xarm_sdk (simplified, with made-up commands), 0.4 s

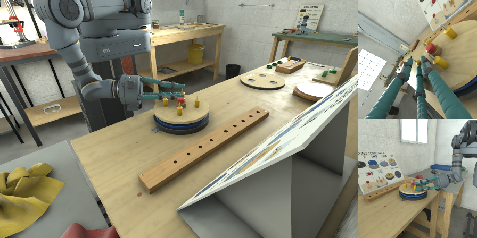R 439 101 933, 61 79 -10, 76 -61 -21, 27. Base. Camera 911 -285 1213, -66 53 -54, 64 77 -3
arm.set_servo_cartesian([439.1, 101.4, 932.9, -114.9, -76.6, -13.2])
arm.set_gripper_position(177)
base.move(0.0, 0.0, 0.0)

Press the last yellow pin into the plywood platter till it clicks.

arm.set_servo_cartesian([428.8, 91.6, 949.4, -119.0, -76.0, -9.1])
